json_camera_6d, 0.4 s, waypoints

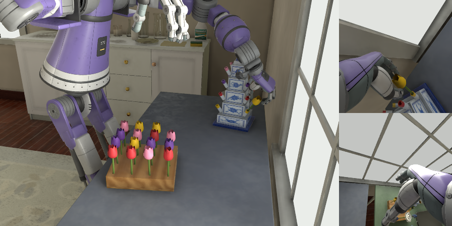R -21 -151 582, -1 92 40, 73 28 -62, 96, tips 15 -12 123, 21 106 124, 4 106 125, -13 107 122. L 350 -57 1269, -7 55 83, -93 -35 15, 36, tips 15 -21 124, 24 -72 125, 6 -72 125, -10 -40 66. Base. Camera 622, 1 -92 -40
{"right": {"position": [-0.021, -0.151, 0.582], "rotation": [0.683, -0.287, 0.672, 0.730, 0.276, -0.625], "gripper": 0.096, "thumb": [0.015, -0.012, 0.123], "index": [0.021, 0.106, 0.124], "middle": [0.004, 0.106, 0.125], "ring": [-0.013, 0.107, 0.122]}, "left": {"position": [0.350, -0.057, 1.269], "rotation": [-0.369, 0.761, -0.534, -0.926, -0.347, 0.146], "gripper": 0.036, "thumb": [0.015, -0.021, 0.124], "index": [0.024, -0.072, 0.125], "middle": [0.006, -0.072, 0.125], "ring": [-0.010, -0.040, 0.066]}, "base": [0.000, 0.000, 0.000]}

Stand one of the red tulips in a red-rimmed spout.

{"right": {"position": [-0.021, -0.151, 0.582], "rotation": [0.683, -0.287, 0.672, 0.730, 0.276, -0.625], "gripper": 0.096, "thumb": [0.015, -0.012, 0.123], "index": [0.021, 0.106, 0.124], "middle": [0.004, 0.106, 0.125], "ring": [-0.013, 0.107, 0.122]}, "left": {"position": [0.337, -0.077, 1.222], "rotation": [-0.386, 0.742, -0.549, -0.921, -0.350, 0.175], "gripper": 0.036, "thumb": [0.015, -0.022, 0.124], "index": [0.024, -0.072, 0.126], "middle": [0.006, -0.073, 0.125], "ring": [-0.010, -0.040, 0.066]}, "base": [0.000, 0.000, 0.000]}
